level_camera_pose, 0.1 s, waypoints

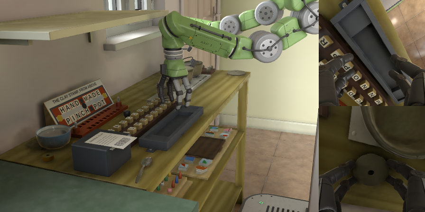R 65 429 1866, 0 100 -1, -14 -1 -99, 60, tips 19 -40 146, 18 36 146, -18 36 146, -18 -39 146. L 40 375 1189, 0 100 0, 52 0 -86, 73, tips 19 45 146, 18 -44 146, -18 -44 146, -18 45 146. Base. Camera 453, -1 31 95, 100 3 0
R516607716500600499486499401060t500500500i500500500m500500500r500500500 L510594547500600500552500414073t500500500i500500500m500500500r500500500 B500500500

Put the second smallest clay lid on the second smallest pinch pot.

R516594712500600500487500401046t500509499i500487498m500487498r500514498 L510594547500600500552500414074i500499500 B500499500
